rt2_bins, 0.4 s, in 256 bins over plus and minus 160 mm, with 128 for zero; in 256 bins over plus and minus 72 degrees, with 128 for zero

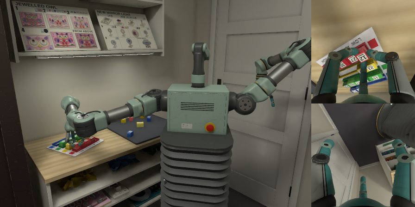R 347 -362 238, 0 0 -100, 0 100 0, 142, tips 0 -82 147, 71 41 147, -71 41 147. L -3 670 52, 2 -2 -100, -95 30 -2, 25, tips 0 18 145, 20 -10 146, -19 -9 145. Base. Camera -1050 -6 584, 95 19 -25, 20 -98 -1

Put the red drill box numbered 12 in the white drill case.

0 128 128 128 128 128 128 0 128 128 128 128 128 128 128 128 128 128 128 121 128 128 128 237 128 128 128 128 128 128 128 128 128 128 128 128
